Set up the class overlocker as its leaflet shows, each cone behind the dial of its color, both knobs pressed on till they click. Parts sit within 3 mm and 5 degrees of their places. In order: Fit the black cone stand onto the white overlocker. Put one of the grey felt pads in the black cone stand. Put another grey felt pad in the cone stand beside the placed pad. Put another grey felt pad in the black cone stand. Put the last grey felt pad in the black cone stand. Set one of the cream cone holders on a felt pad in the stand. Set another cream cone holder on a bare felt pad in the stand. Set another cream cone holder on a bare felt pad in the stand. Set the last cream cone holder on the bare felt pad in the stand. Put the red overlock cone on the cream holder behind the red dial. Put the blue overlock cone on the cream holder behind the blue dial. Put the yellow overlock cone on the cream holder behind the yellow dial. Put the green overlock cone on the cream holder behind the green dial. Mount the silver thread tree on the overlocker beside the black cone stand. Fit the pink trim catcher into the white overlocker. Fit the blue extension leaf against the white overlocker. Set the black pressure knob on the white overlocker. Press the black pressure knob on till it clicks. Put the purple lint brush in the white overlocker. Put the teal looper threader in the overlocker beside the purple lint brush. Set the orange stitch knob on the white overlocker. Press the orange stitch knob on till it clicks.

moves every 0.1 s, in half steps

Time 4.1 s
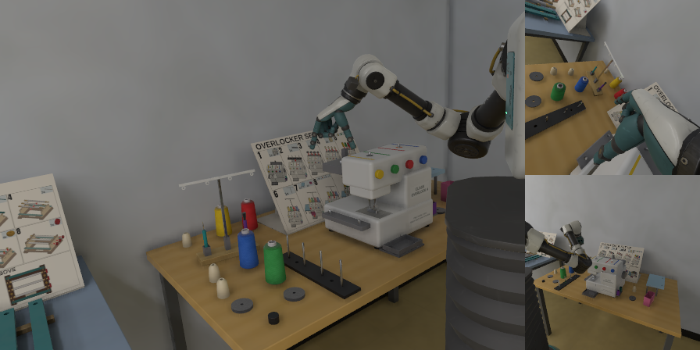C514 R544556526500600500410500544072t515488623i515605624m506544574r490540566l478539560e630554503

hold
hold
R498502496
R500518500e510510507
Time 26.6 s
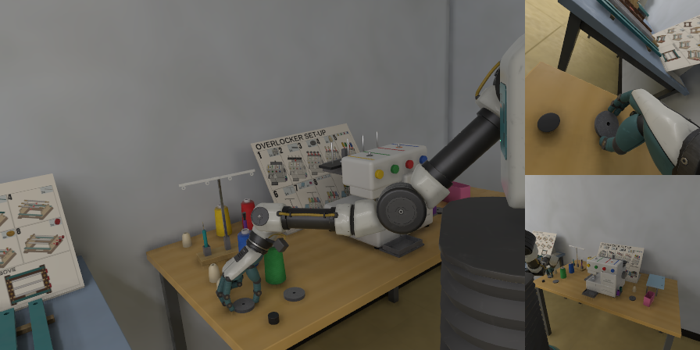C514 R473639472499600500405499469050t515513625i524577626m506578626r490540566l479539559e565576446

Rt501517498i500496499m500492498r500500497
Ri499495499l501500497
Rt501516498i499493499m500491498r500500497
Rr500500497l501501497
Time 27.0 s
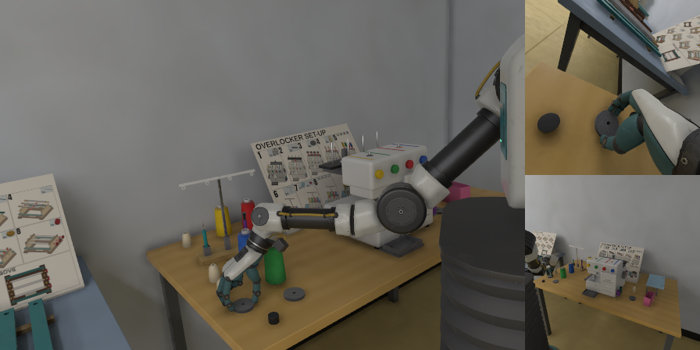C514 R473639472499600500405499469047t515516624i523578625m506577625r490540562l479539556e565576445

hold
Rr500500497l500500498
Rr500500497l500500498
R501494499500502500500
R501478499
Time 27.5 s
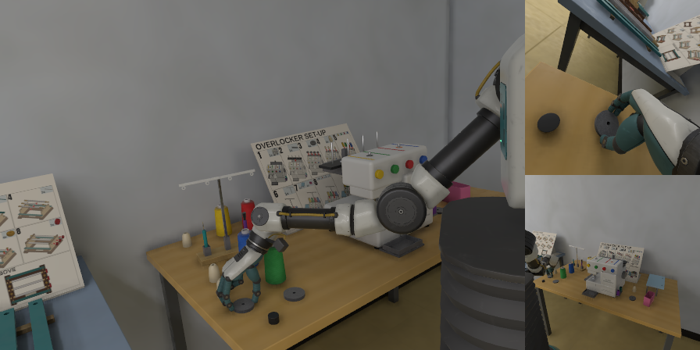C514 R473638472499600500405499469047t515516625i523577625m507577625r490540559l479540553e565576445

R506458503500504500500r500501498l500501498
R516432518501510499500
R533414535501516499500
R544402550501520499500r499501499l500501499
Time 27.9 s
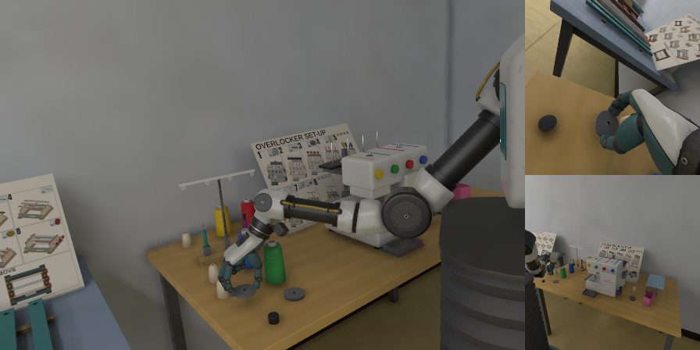C514 R476627475499600501403499475047t515516625i523577625m507577625r490541557l478541551e568579444

R548402554501518499500
R550402558501518499500
R551406560501516499500r500502499
R554408562500516500500
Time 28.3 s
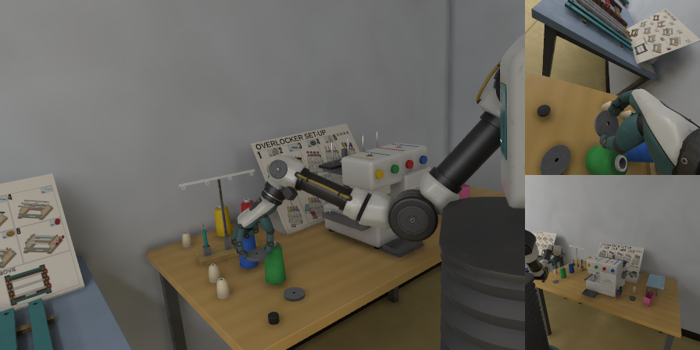C514 R485609487500600502401500487047t515516625i523577625m507577625r490542556l478542551e572582448

R553412564500516500500
R555412567500518497500
R554412568500518497500
R557416568500518500500
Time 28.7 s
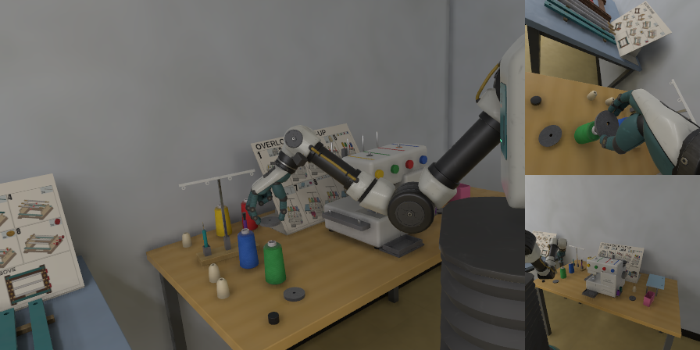C514 R496592500500600501400500499047t515516625i523577625m507577625r490543556l478542551e575581460

R558420569500518500500
R558422572500518500500
R558422575501518499500
R561428578501520499500
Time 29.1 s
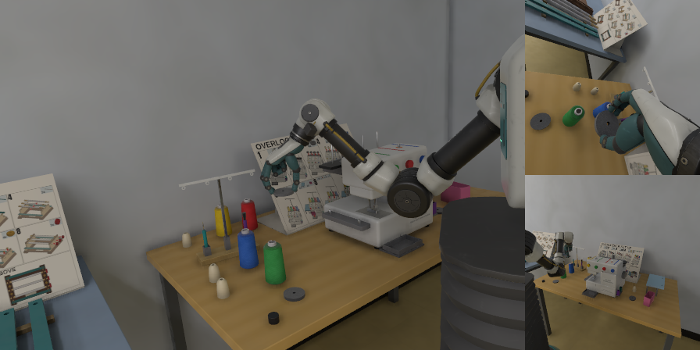C514 R507577514500600502401500511047t515516625i523577625m507577625r490543556l478542551e581577475

R561430578500520500500
R563434579500520500500
R564436580500520500500
R564442583500522500500
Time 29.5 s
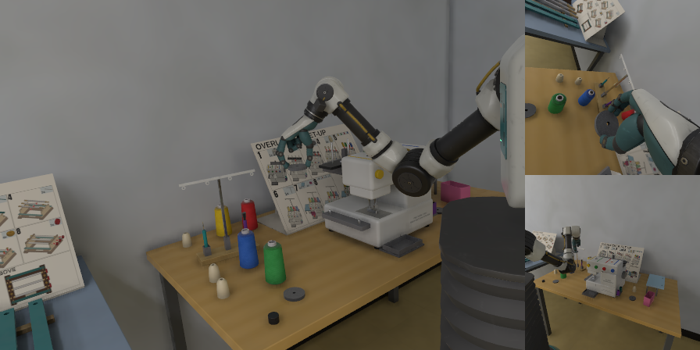C514 R520565530501600502403500525047t515516625i523577625m507577625r490543556l478542551e591570491

R566446585501524501500
R566452587501524501500
R566456587501524501500
R567462592500526500500
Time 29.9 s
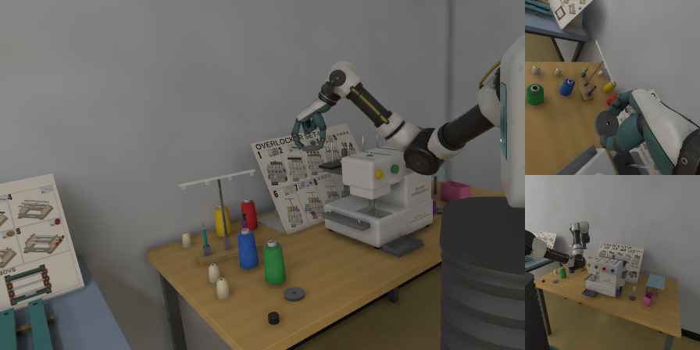C514 R532556548500600502408500540047t515516625i523577625m507577625r490543556l478542551e603560504

R569470593500526500500
R567480595500528500500
R566488593501528501500
R557500582500528503500
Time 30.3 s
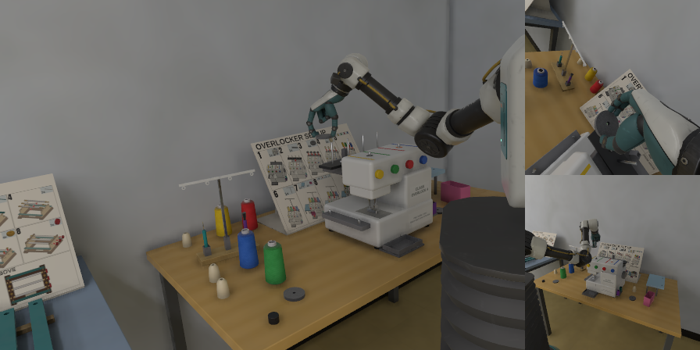C514 R546552567500600501418500557047t515516625i523577625m507577625r490543556l478542551e613552510

R547510564500526503500
R528518535
R512518511500508500500
hold
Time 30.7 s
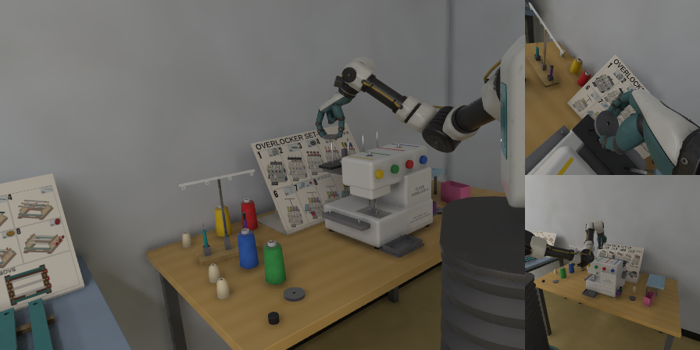C514 R552555576499600500425499566047t515516625i523577625m507577625r490543556l478542551e618550512

hold
R500496497503500500500
hold
hold
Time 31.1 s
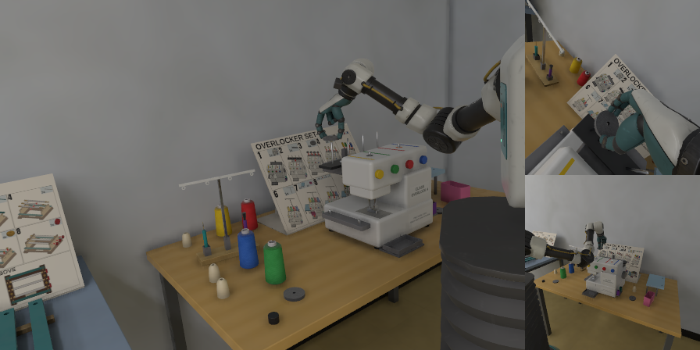C514 R552556576499600501425499566047t515516625i523577625m507577625r490543556l478542551e618550511

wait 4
R500496494
hold
hold
hold
R501500496499500499500
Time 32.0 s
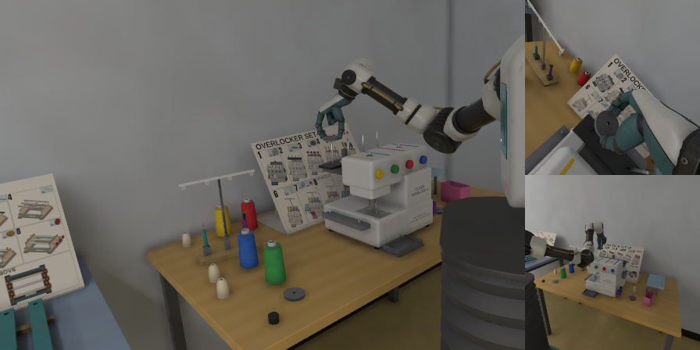C514 R552556576499600501425499566047t515516625i523577625m507577625r490543556l478542551e618551511

R500506494497500497500
R498512496
R500516497
R501524499
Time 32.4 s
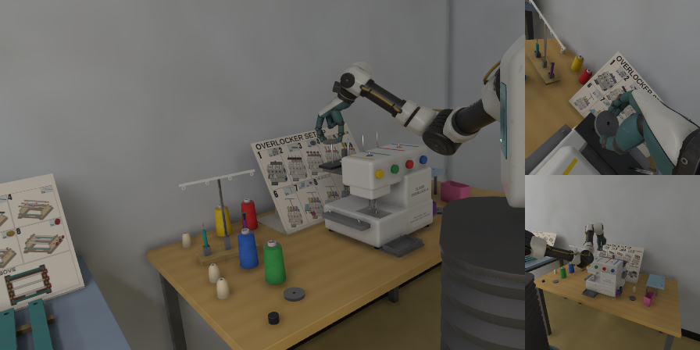C514 R552559575501600500425501566047t515516625i523577625m507577625r490543556l478542551e618552511

R503534497
R503552497
R501564496
R500562497
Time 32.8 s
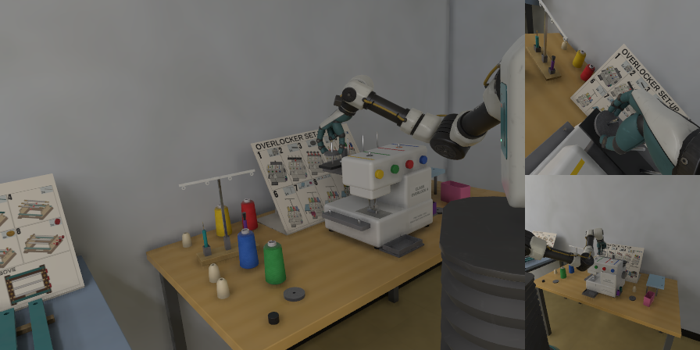C514 R552571575501600500425501566047t515516625i523577625m507577625r490543556l478542551e622555509

R500550497
R501532496
R501516496t500512499i500495500m499494499
Rt500504500i500498500m500498500
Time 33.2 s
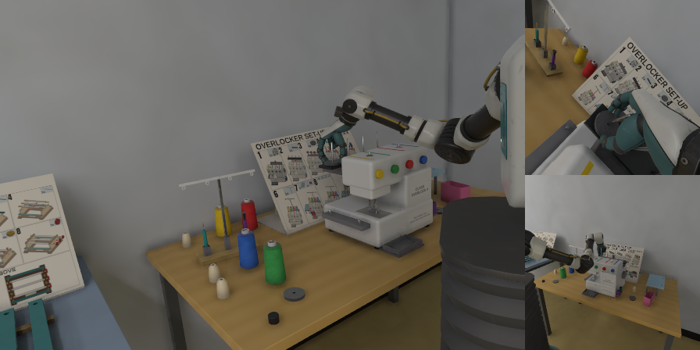C514 R552577575501600500425501566047t515516625i523577625m506577626r490543556l478542551e624558508

Rt500499500i500501500m500501500
Rt500497500i500503500m500503500
Rt500495500i500505500m500505500
Rt500489500i500511500m500512500r500498504l500499504
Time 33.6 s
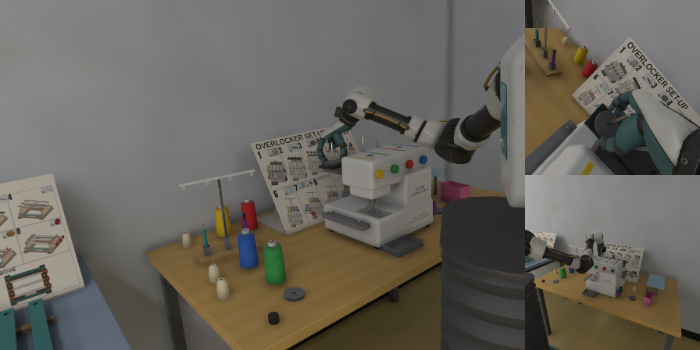C514 R552577575501600500425501566055t515512625i524581626m506581626r490543556l478542551e624558508

Rt500492500i500508500m500509500r500499504l500499503
Rr500498507l501498506
Rl500499503
Rm500499500r500500504
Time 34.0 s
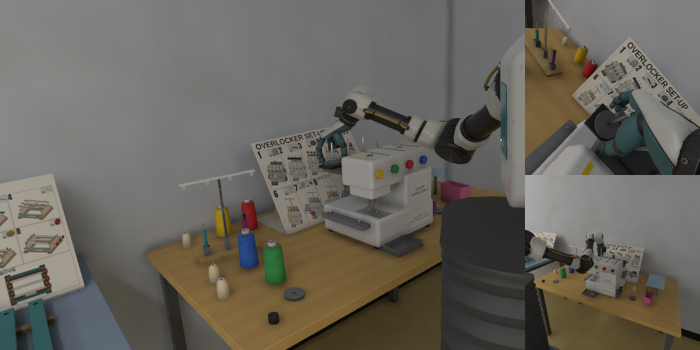C514 R552577575501600500425501566069t515505625i524588626m506589626r490541563l478540556e624558508

Rr500500502l500500502
Rt500501500r500500502
Rr500500502
Rr500500502l501500502
R500486497
R500466497
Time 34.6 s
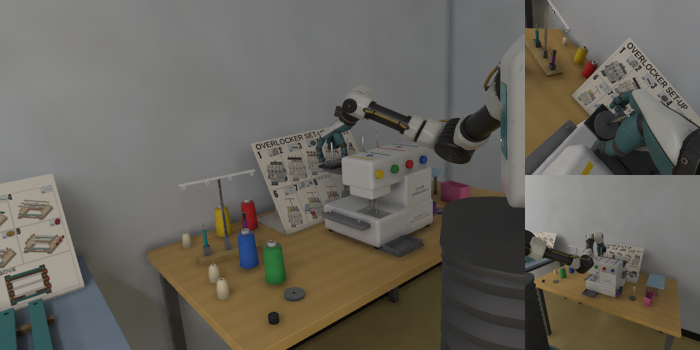C514 R552576575501600500425501566068t515505625i524588626m506588626r490541566l479539559e624558508

R500438497
R503412497
R500412494500498500500t500499500i500501500m500501500
R494436486500494500500
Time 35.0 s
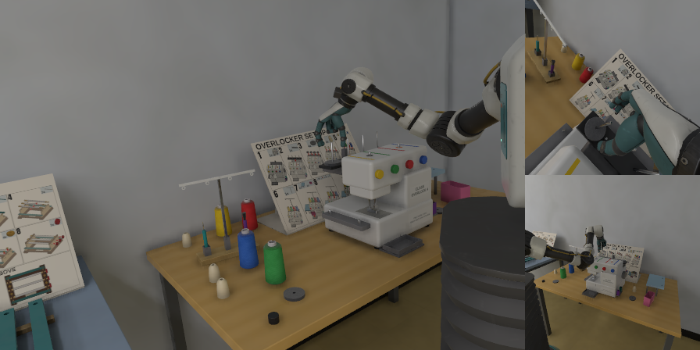C514 R551561575500600500425500566068t515505625i524588626m506588626r490541566l479539559e620553510

R481474465500488500500
R465504439501480501500
R453526416501474501500
R445536404501472501500
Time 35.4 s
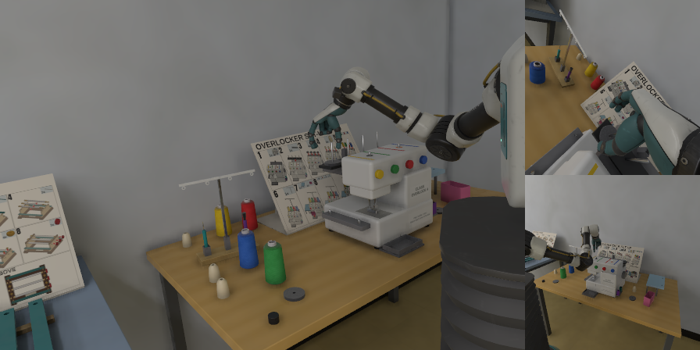C514 R544563563500600501416499555069t515505625i524589626m506589626r490541566l479540559e619555509

R445542398500472500500
R445544398500470500500
R448546398500468500500
R449546399500468500500
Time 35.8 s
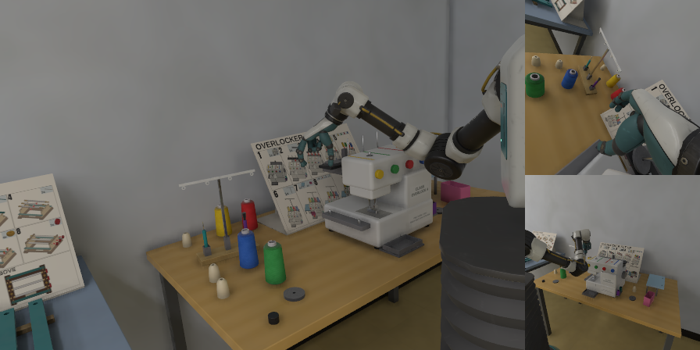C514 R533572544500600501407499537069t515505625i524589626m506589626r490541566l479540559e615566502

R451548401500470500500
R452552399499468501500
R455552402499468501500
R458554402500468500500
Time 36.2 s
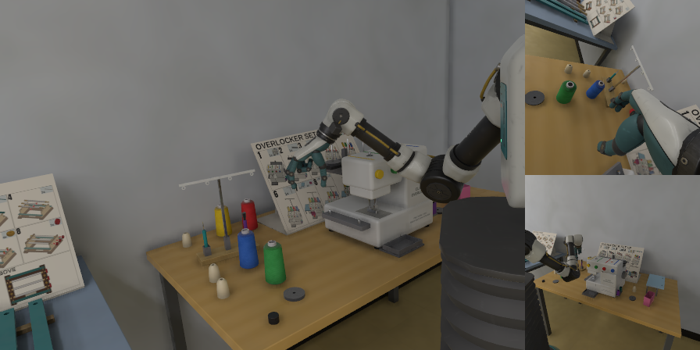C514 R524583525499600501401499516069t515505625i524589626m506589626r490541566l479540559e607577490

R458556402500466500500
R458560402500466500500
R461562405500466500500
R462564406500464500500
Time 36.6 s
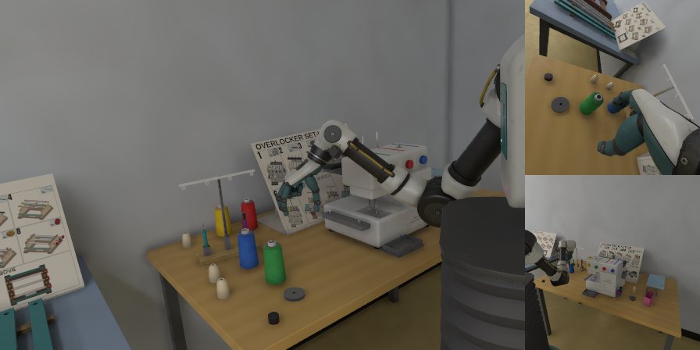C514 R516596506499600501400499493069t515505625i524589626m506589626r490541566l479540559e598586474

R467566407500464500500
R468570409500462500500
R471574412500462500500
R471580414499460501500
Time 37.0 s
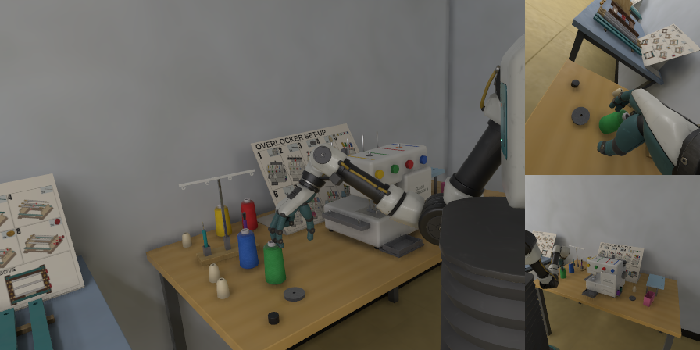C514 R509610489499600501406499467069t515505625i524589626m506589626r490541566l479540559e592591459

R478580427499462501500
R483574442500464500500
R491556463500474500500
R495536482500484500500
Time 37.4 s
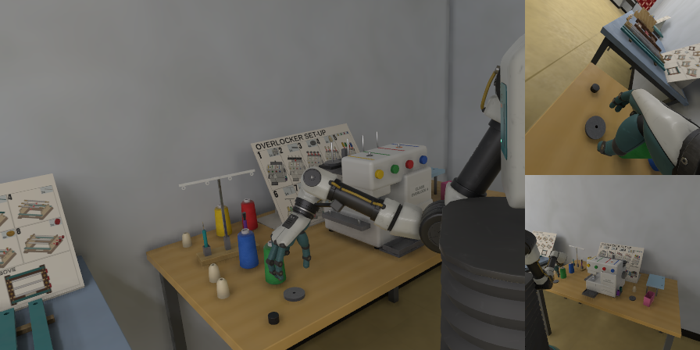C514 R506624479499600500415499448069t515505625i524589626m506589626r490541566l479540559e589592451

R498516493500492500500
R500504497
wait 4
R501498499
hold
R501498499
hold
hold
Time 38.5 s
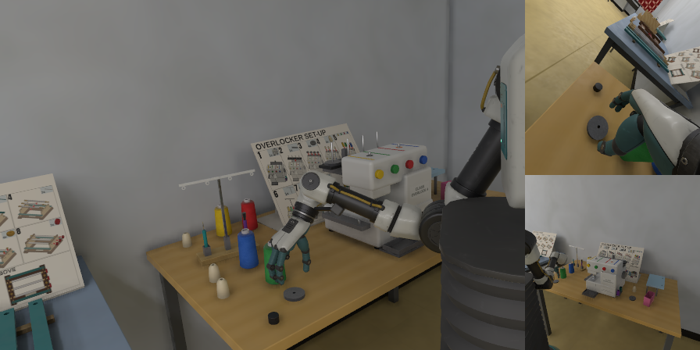C514 R506626479499600500416499446069t515505625i524589626m506589626r490541566l479540559e589592451

R500516500
R500536500499500501500
R501552499
R501552499t500503500i500496500m500495500
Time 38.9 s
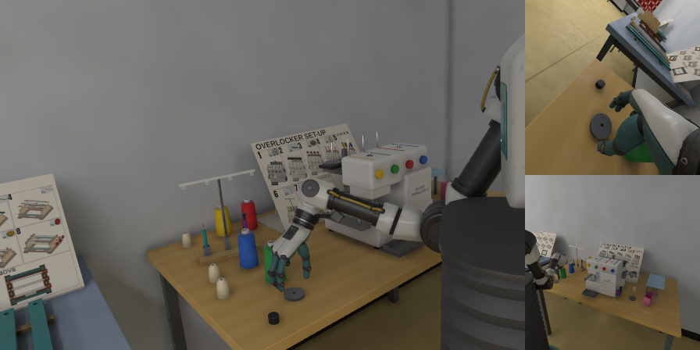C514 R506632479499600499416498446069t515505625i524589626m506589626r490541566l479540559e590592451

R501540499
R501522499i500496500m500495500
R500506497t500503500i500497500
R500500497
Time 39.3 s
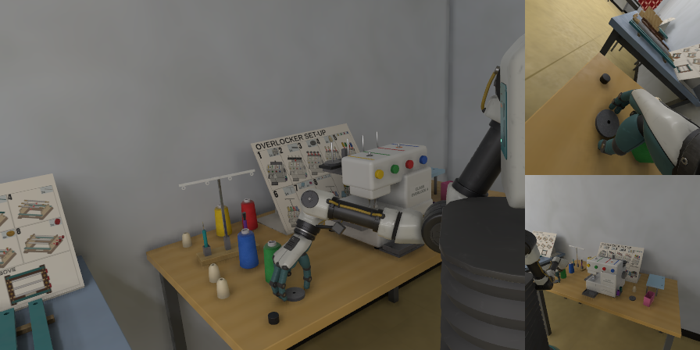C514 R506638479499600499416498446062t515507625i524584626m506584626r490541566l479540559e590592451

Rt500503500
Rt500502500i500499500m500497499
Rt500507500i500496500m500495499r500500498l500500498
Rt500512499i500493500m500492499r500500497
Rt500514499i500492500m500492499l501500497
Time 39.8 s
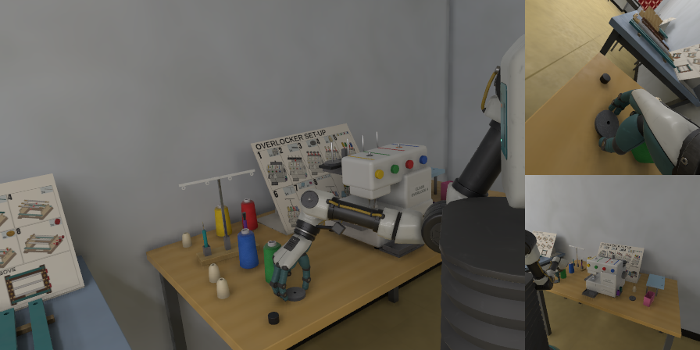C514 R506639479499600499416498446051t515513625i524580626m506579625r490541565l479540558e590592451

Rt501514498i500492499m500492499r500500497
Rt501513498i499491499m500491499r500500497l501501498
Rl500500498
Rt501514498m500491498r500500497l500500498
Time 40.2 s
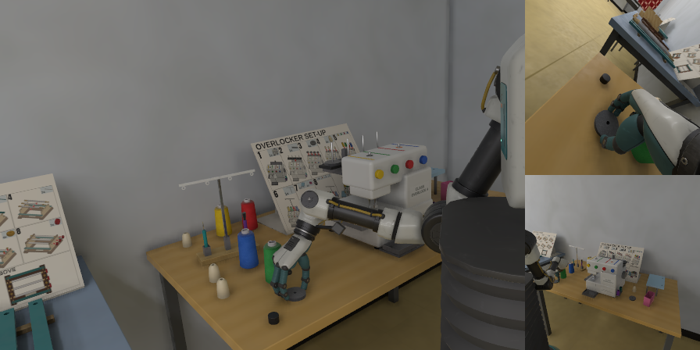C514 R506638479499600499416498446046t515516624i524577625m506576625r490541561l479540555e590592451

Rm500492498l500500498
Rr500501497l500501498
hold
Rr500501497l500501498
R501488499
R504470498
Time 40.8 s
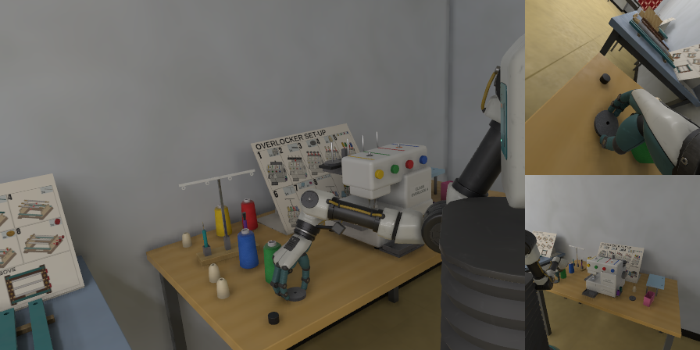C514 R506638479499600499416498446046t515515624i523577626m506576625r490542557l478541552e590592451

R514442500500502500500r499501499l500501499
R531418505501504499500
R546402513501506499500
R554396524500506497500
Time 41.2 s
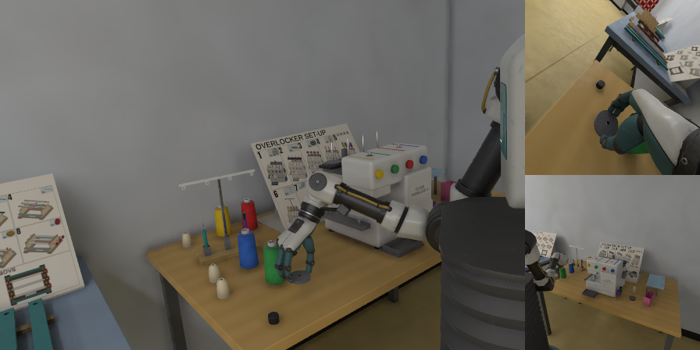C514 R511624481499600500415499448046t515515624i523577626m506576625r490542556l478542551e594593452

R555398535499506499500
R553402545499506499500
R552406552499508499500
R554408559499508499500
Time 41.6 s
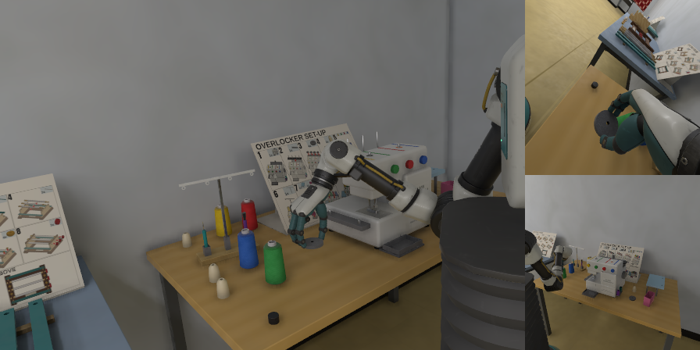C514 R522606489499600499412499452046t515515624i523577626m506576625r490542556l478542551e602591466

R553414564500510500500
R551418568500510500500
R551422571500512500500
R551424577500512500500
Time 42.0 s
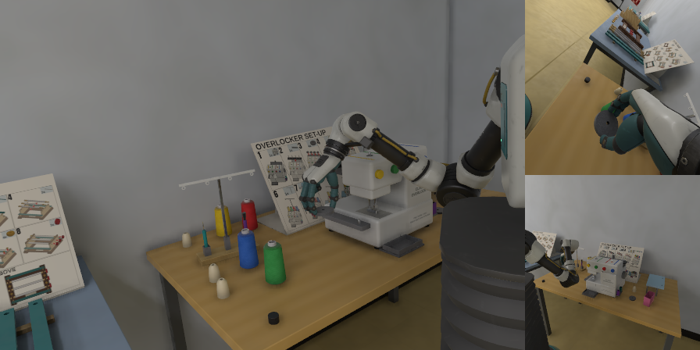C514 R532590503499600499409499458046t515515624i523577626m506576625r490542556l478542551e617580489

R550428581500512500500
R547430584500514500500
R546432588500514500500
R545436589500516500500
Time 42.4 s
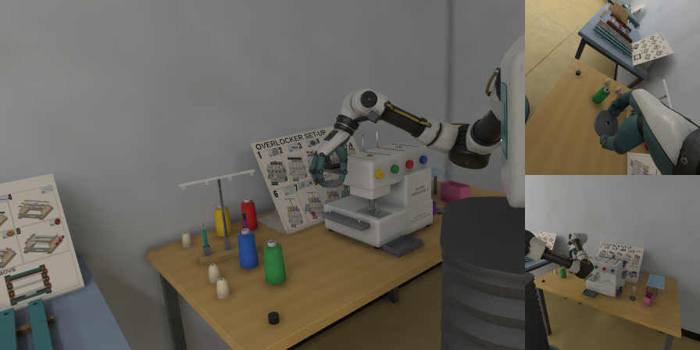C514 R541577519500600499406499466046t515515624i523577626m506576625r490542556l478542551e633559506

R545440592500516500500
R545442595500518500500
R543446597500518500500
R542450598500518500500
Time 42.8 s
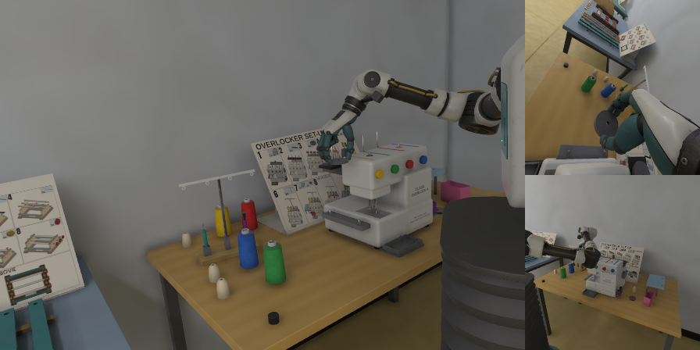C514 R550566538499600499403499478046t515515624i523577626m506576625r490542556l478542551e642540513

R541454599501518501500
R539456601503520500500
R539458604503524500500
R539462604501524499500
